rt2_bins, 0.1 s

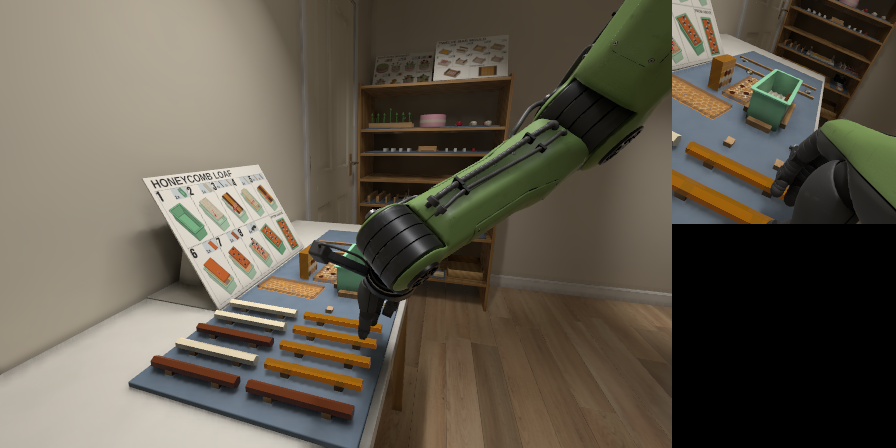R 206 -525 56, 10 -24 -97, -66 -74 12, 20, tips 15 29 124, 24 64 125, 7 65 126, -10 40 66. Base. Camera 422 -135 330, -38 -89 -25, -92 39 -1

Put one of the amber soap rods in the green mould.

0 129 128 124 131 128 128 201 128 128 128 128 128 128 128 128 128 128 128 128 128 128 128
